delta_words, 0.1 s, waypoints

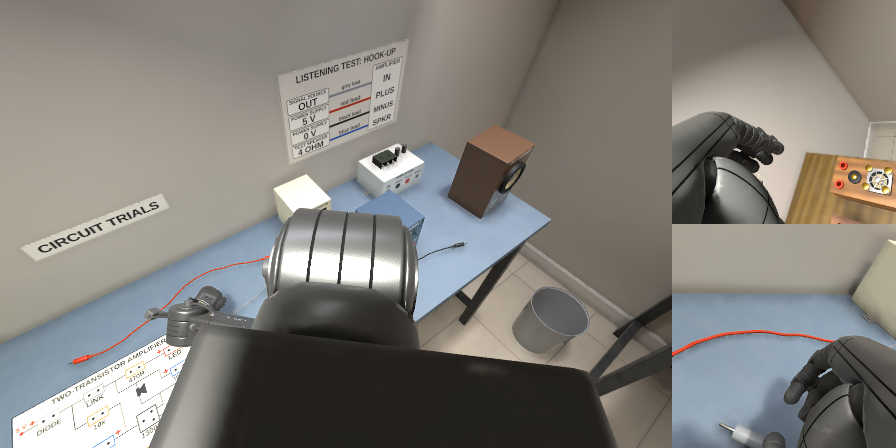R -333 748 378, -34 94 9, 24 0 97, 14, tips 14 21 91, 14 58 91, 5 37 63, -8 34 56, -18 32 50. L -395 93 -436, 0 100 0, 99 0 -12, 81, tips 13 10 103, 18 -89 104, 3 -90 105, -11 -90 102, -24 -88 86. Base. Head -83 48. Camera 1596, 0 75 66, 100 0 0

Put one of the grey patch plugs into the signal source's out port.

R left 4 down 42 away 8 ccw 2 close 1t500500500i499500500m501500500r500500500l500500500 L away 1 tipaway 0 B500500500 E501500
